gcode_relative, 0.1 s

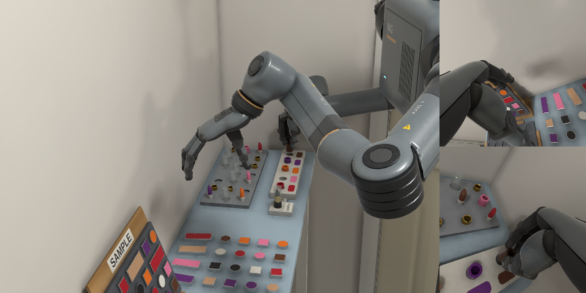R 271 -499 51, 0 0 -100, 40 -92 0, 13, tips 17 31 123, 25 61 124, 6 60 125, -13 42 57. L 514 75 273, 0 0 -100, -100 0 0, 96, tips 17 13 122, 29 -106 123, 6 -107 125, -18 -107 121. Base. Camera 552 1168 821, -4 -91 -42, -100 6 -4

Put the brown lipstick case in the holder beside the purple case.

T1 G91 G1 X0.2 Y-0.3 Z-4.0 A0.0 B0.0 C0.0 S0.0
